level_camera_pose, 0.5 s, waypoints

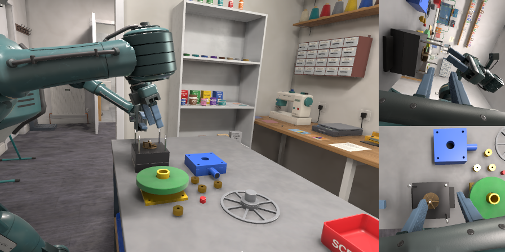R -100 163 731, 34 94 11, 51 -9 -86, 58. L -160 196 870, 34 -1 -94, 1 -100 1, 30. Base. Camera 323, 1 22 97, 100 -6 0
R475541433534594511551491414058 L460549467534499406501400501030 B500500500

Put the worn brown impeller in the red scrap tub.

R470546439538592513534499406058
